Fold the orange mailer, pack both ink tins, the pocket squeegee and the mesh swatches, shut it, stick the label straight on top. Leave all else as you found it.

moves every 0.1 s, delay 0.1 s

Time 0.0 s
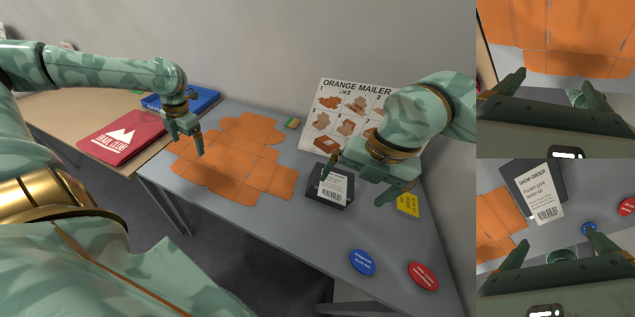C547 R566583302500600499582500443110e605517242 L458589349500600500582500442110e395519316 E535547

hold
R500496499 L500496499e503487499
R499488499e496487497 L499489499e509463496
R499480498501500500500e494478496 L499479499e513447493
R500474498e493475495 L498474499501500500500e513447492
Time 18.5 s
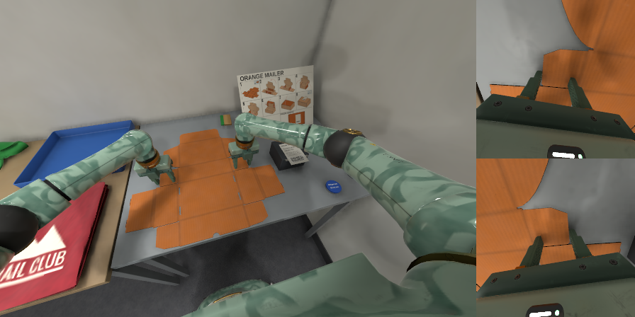C549 R503635357494600501594506534052e566568317 L427635337505600504598494519052e398570268 E484549

R492485497516501507500 L509484501517499502500
R489483497514506507500 L512483503516494501500
R486484497510510507500 L515484504512490499500
R483484495503507511500 L518484504508494492500
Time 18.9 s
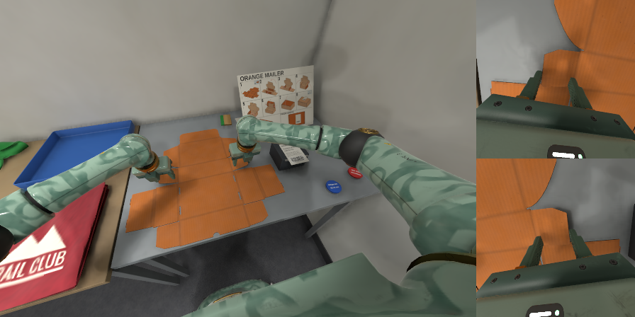C549 R501629358488596524596505529053e574567317 L428629338497596527597495526053e391570263 E484549

R480484492497500516507 L522483503506500484507
R477487490495498520500 L525486503505502480500
R480489494494499518500 L520488504504501481500
R481491495490498515500 L520490505499502482500
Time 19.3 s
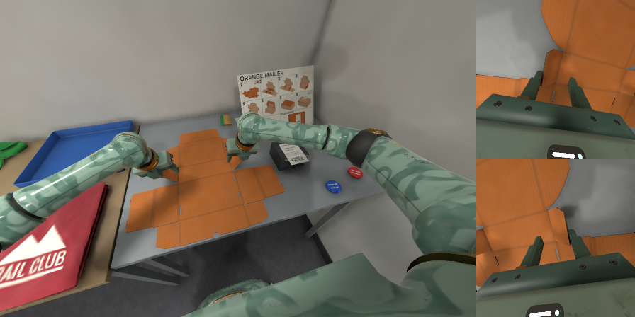C549 R494623355471593522594523526051e578567316 L435623339513593534594477527050e389570260 E484549

R481495494486496511500 L519495505494504483500
R480500495484494504500 L519500506488506488500
R480504495484493499500 L519504506485507493500
R481506494488494498500 L519506505488506497500
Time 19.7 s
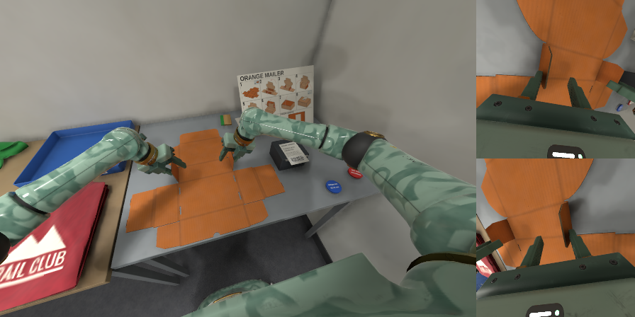C549 R486620353457590503588541525051e574568316 L443620342536590526587458525050e392571263 E484549

R482508494493496498500 L518508504493504499500
R484511495497499499500 L517511503
R486514495 L514514504
R490517496500500500500 L510517503
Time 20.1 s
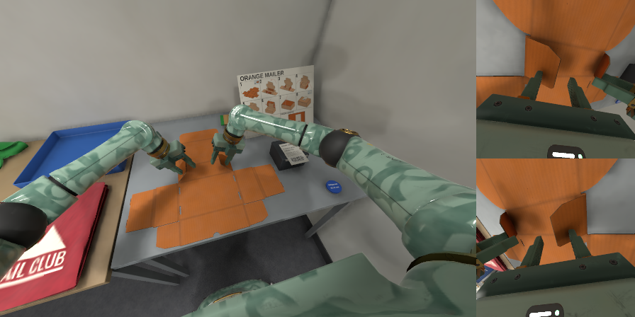C549 R478624351459591489587542524051e561569317 L451624344540591512588458524050e402571271 E484549

R494515498500500499500 L507515501500500501500
R502497501502500492500 L498497499498500507500
R510477503505500486500 L490476497496499514500
R516463505506500483500 L483464495496499517500
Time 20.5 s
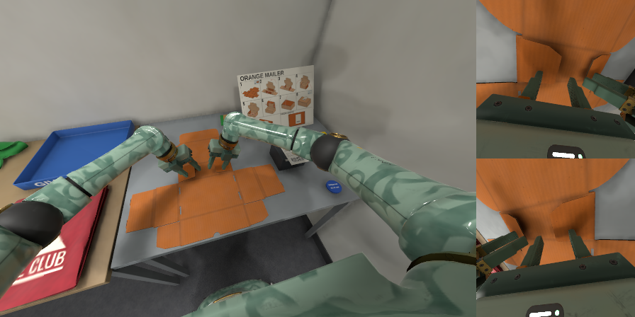C549 R476628350464593489589538525051e557569317 L453628344536593510589462525050e405571273 E484549

R522461504505500483500 L479462492496500517500
R531469497503499487500 L475470482496501513500
R539480489502497492500 L472481470497503509500
R543491482502496494500 L471492462498504506500
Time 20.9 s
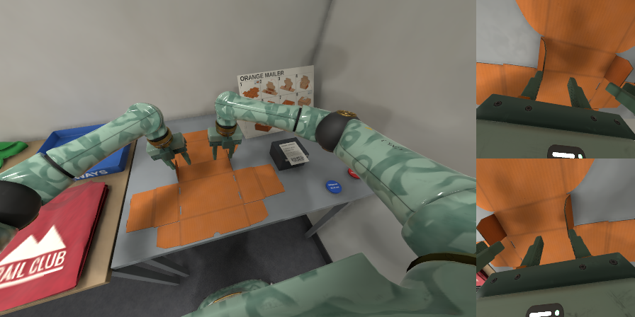C549 R485614351485599496595515527051e559557321 L445614340514599505595485526050e401560275 E484549

R544499479501496495540 L472499459498504505540
R545505480501496495540 L471504460498504505540
R546508483501496495536 L470508462498504505539
R546510486500498496500 L468512464
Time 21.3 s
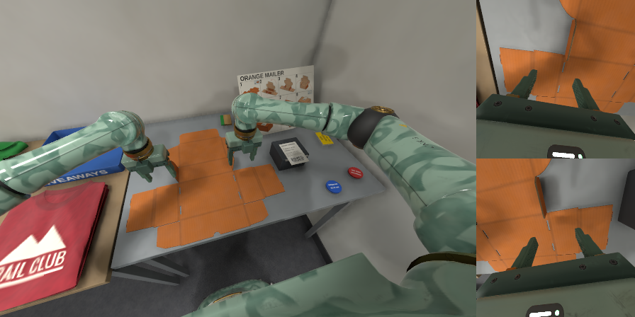C549 R506614342494600499594506534091e580555319 L431613322505600503598495520090e385558261 E484549

R546513489 L466514467
R546515490 L466514469
R542514491 L469513472
R526508495 L481509482
